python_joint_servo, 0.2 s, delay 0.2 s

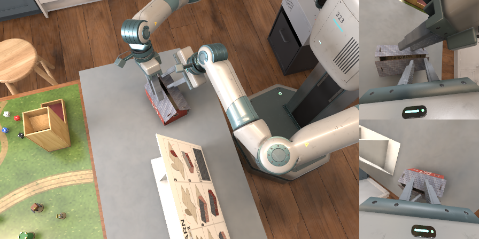R joints 69 35 -55 83 -92 95 37, 686 -189 949, -3 40 -92, 8 -91 -40, 34. L joints 78 0 -81 94 -128 77 102, 628 -222 955, 43 -37 -82, 7 -90 44, 33. Torso joints 690. Base. Camera 819 293 1937, -15 -34 -93, -90 43 -1
right.servo_j([1.199, 0.619, -0.952, 1.443, -1.605, 1.655, 0.648])
right.gripper.move(0.034)
left.servo_j([1.367, 0.004, -1.418, 1.634, -2.236, 1.347, 1.782])
left.gripper.move(0.033)
torso.move(0.690)
base.move(0.000, 0.000, 0.000)

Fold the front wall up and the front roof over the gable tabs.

right.servo_j([1.194, 0.616, -0.954, 1.433, -1.602, 1.655, 0.642])
left.servo_j([1.350, 0.006, -1.428, 1.604, -2.248, 1.321, 1.761])
left.gripper.move(0.034)
